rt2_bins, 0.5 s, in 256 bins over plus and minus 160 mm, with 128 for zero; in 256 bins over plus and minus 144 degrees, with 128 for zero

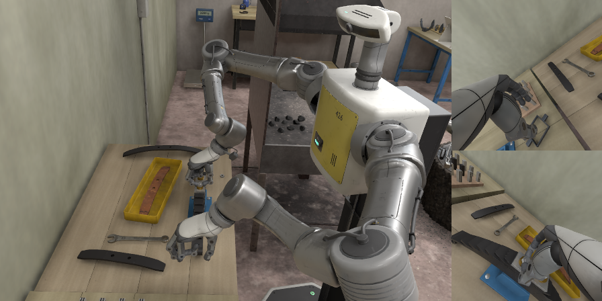R 468 -204 147, -1 1 -100, 100 -9 -1, 2, tips 18 38 122, 19 65 123, 7 47 72, -11 44 64. L 541 195 233, 0 0 -100, -98 18 0, 50, tips 13 -17 134, 26 -84 135, 7 -84 135, -11 -44 72. Base. Camera 624 849 939, -19 -83 -52, -98 19 5

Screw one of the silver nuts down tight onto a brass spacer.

0 127 129 128 128 128 71 255 128 128 128 128 128 128 128 128 126 128 128 127 128 128 128 128 128 128 131 128 128 128 128 128 128 128 128 128 128 128 128 128 128 128
